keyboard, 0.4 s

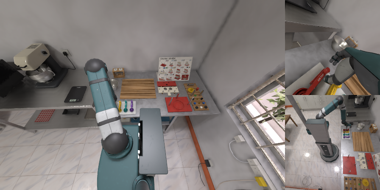R -308 842 557, -6 100 3, -28 -5 96, 48, tips 15 16 124, 24 79 125, 6 79 125. Base. Head -90 53. Camera 922, 0 80 60, 100 0 0

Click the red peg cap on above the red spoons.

> d20 r61 s37 l1 z4
